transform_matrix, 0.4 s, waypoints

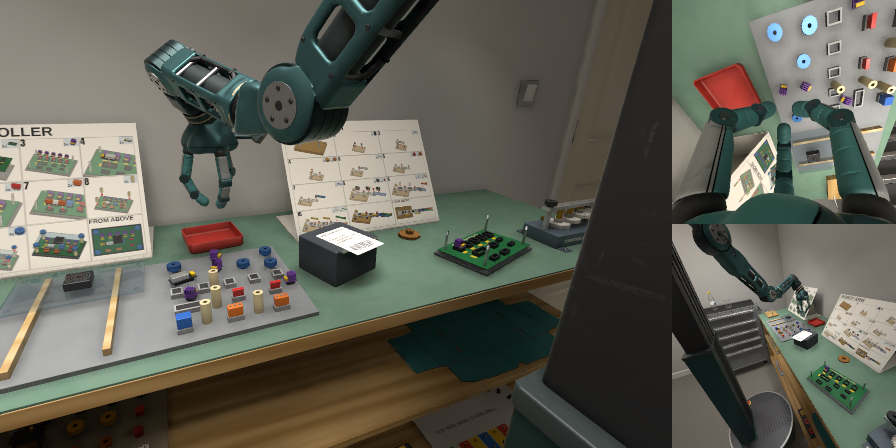R 555 183 144, -1 -1 -100, -70 71 0, 24, tips 0 -20 152, 17 10 153, -17 10 152. Base. Camera -167 290 365, 83 -43 -36, -45 -89 3
matrix: -0.715 -0.699 -0.007 0.555 -0.699 0.715 -0.005 0.183 0.009 0.001 -1.000 0.144; gripper: 0.024; thumb: 0.000 -0.020 0.152; index: 0.017 0.010 0.153; middle: -0.017 0.010 0.152
base: 0.000 0.000 0.000

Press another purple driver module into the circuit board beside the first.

matrix: -0.694 -0.720 0.000 0.559 -0.720 0.694 -0.001 0.194 0.001 -0.001 -1.000 0.146; index: 0.017 0.010 0.152
